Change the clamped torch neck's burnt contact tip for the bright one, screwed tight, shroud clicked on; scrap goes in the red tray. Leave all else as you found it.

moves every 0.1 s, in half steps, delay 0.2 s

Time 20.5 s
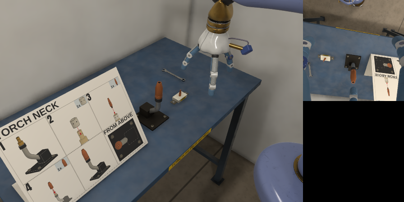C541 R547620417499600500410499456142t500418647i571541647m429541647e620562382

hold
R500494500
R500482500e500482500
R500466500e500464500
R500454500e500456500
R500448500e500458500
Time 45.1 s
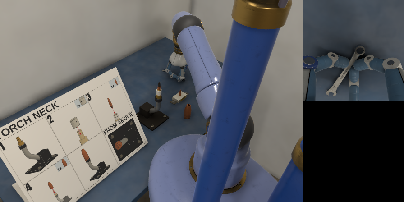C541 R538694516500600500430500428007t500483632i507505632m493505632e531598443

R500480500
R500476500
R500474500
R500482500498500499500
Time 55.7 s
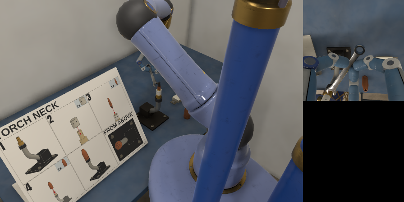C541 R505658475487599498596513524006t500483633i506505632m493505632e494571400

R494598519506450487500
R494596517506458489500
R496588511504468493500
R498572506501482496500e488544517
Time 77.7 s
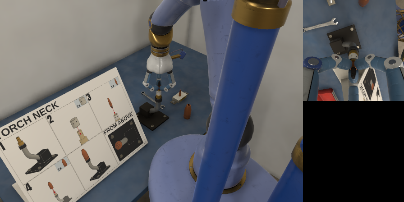C541 R511653441501600500497500400005t500488632i510505632m491505632e533541380

R500500500500512500500t500501499i498499499m502499499
R500500500500528500500t500499500i501500500m499500500
R502500501500550500500t500499500i501501500m499501500
R502500501500576500500t500498500i501501500m498501500
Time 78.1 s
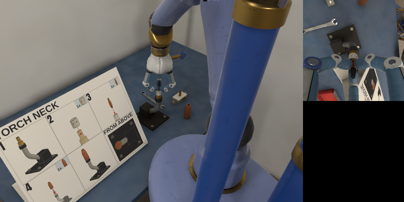C541 R511653441501600500493500400006t500488632i510505632m491505632e533541380

R500500500500598500500t500497500i502502500m498501500e485502495
R500498500502610501500t500497500i503502500m497501500
R500498500502610501500
R500500500502610501500m497501500
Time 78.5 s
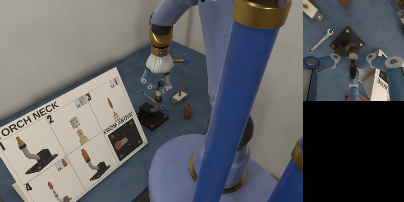C541 R512653441500600500444500417011t500486632i512506633m489507633e531542379

R499500502500612500500m498501500e479504493
R499500502500610500500
R500500500502610501500i500501500
R503498499502612501500e476506488
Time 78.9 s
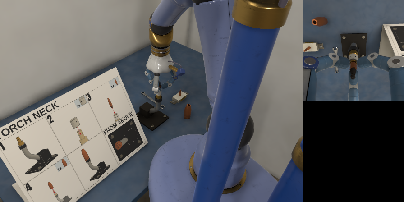C541 R511653441500600500401500485016t500484632i514508633m486508633e528542378

R502498501502612501500
R500500500500612500500
R500500500500612500500e463514486
R500500500502610501500
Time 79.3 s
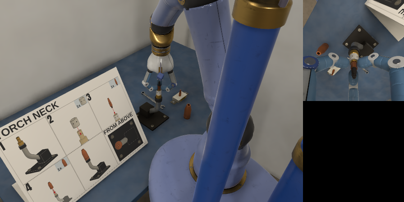C541 R512653441500600500428500570016t500484632i514508633m486508633e522544375

R498500499502610501500e452520480
R500500500502612501500
R500500500502612501500
R502500501502610501500e440534483
